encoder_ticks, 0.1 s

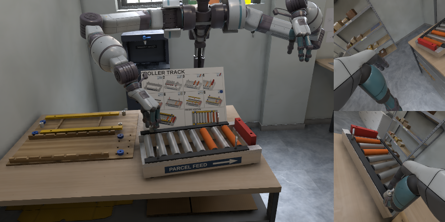R joints 114 62 -115 96 97 -32 -10, 740 -326 954, 1 1 -100, 77 64 1, 11, tips 21 35 153, 23 81 155, 9 53 86. L joints 37 69 5 135 66 -94 40, 525 378 1179, 0 0 -100, -100 0 0, 119, tips 21 14 152, 30 -130 154, 6 -130 154. Torso joints 511. Base. Camera 1812 -271 1512, -91 1 -42, 4 100 -5
3345,2754,737,3146,3156,1683,1930,11,21,35,153,23,81,155,9,53,86,2467,2832,2105,3589,2795,976,2505,119,21,14,152,30,-130,154,6,-130,154,511,0,0,2048

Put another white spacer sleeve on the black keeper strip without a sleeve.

3362,2764,749,3157,3158,1657,1935,12,21,35,153,23,81,155,9,54,89,2466,2832,2107,3590,2796,976,2505,119,21,14,152,30,-130,154,6,-130,154,511,0,0,2048
